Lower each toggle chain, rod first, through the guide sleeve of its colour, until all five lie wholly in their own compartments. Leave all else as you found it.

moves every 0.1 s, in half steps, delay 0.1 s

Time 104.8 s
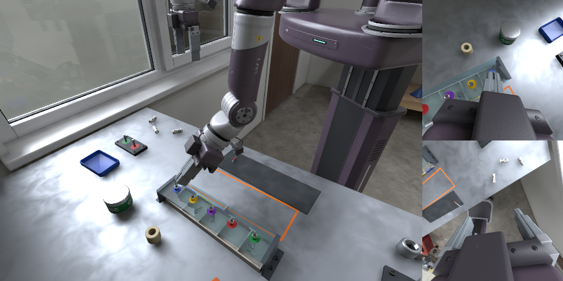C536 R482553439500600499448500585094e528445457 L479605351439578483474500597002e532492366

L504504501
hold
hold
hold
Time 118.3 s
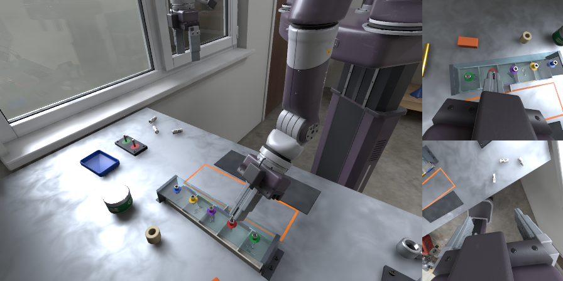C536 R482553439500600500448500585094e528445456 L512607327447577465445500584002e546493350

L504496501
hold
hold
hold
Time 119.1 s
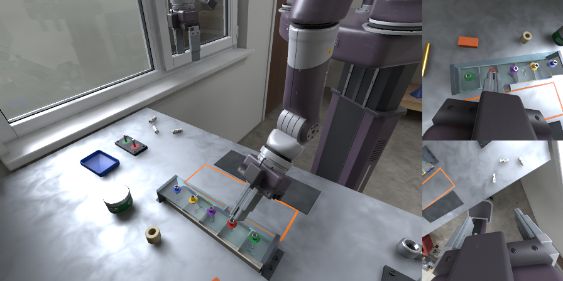C536 R482553439500600500448500585094e528445456 L512607327447578465445500584002e547493350

hold
hold
L502496501500500500540
L505480503502500499540
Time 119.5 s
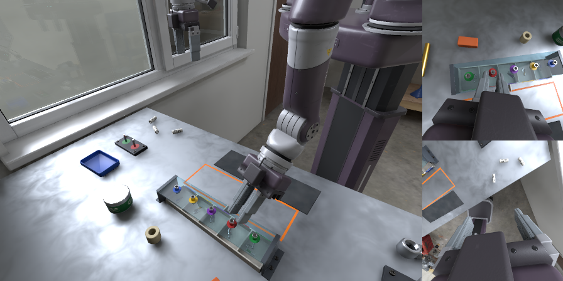C536 R482553439500600500448500585094e528445456 L512607327447578465445500584034e547493350

L509460506503500495540
L524438517504500493535
L544424529505500491500
L564426540507500489500
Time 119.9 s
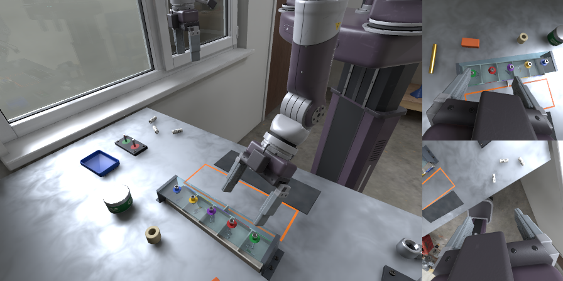C536 R482553439500600500448500585094e528445456 L516597329450580467445500584094e548484351

L572436547507500489500
L565452543506500491500
L551468533506500491500
L530484519
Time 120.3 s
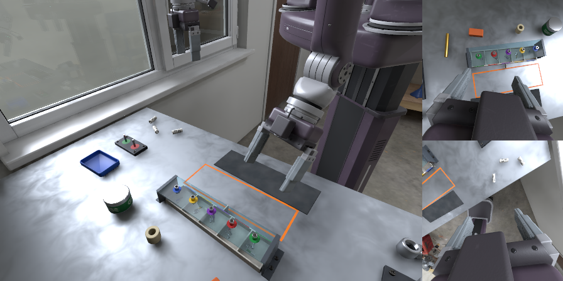C536 R482553439500600500448500585094e528445456 L529585338456585471445500584094e555468355

L512494508
hold
hold
hold
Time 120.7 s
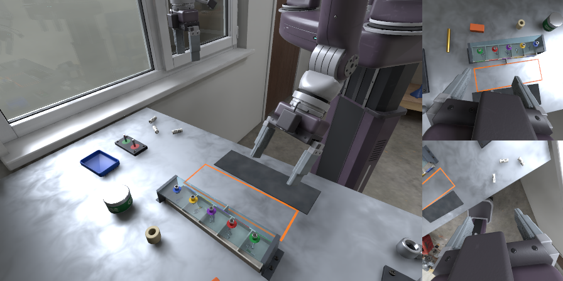C536 R482553439500600500448500585094e528445456 L531584339457586472445500584094e556465356

hold
hold
hold
hold
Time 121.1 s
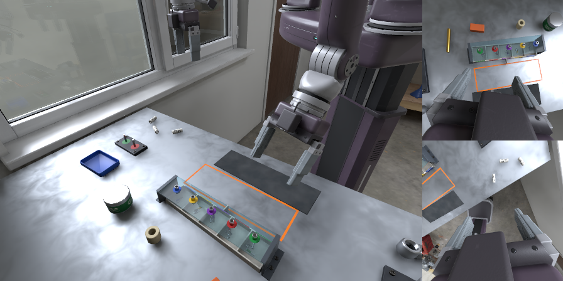C536 R482553439500600500448500585094e528445456 L531584339457586472445500584094e556465356

hold
hold
hold
hold
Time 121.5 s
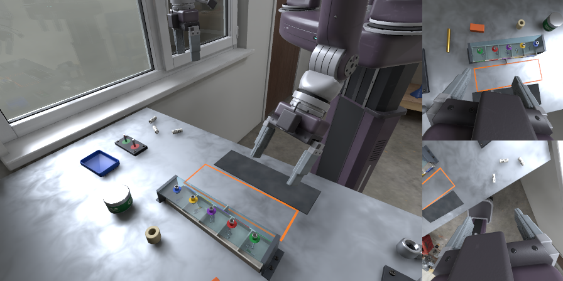C536 R482553439500600500448500585094e528445456 L531584339457586472445500584094e556465356

done
